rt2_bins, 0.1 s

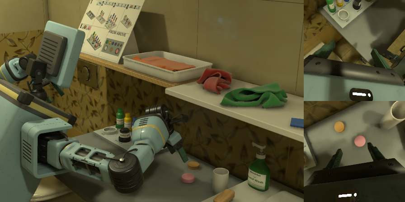R 519 -433 112, 47 -6 -88, -14 -99 -1, 77. L 354 256 206, 35 -51 -79, -82 -58 0, 110. Base. Camera -514 -1551 832, 60 74 -31, 78 -63 0

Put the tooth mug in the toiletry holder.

0 130 113 128 127 128 125 76 128 128 128 128 128 128 0 128 128 128
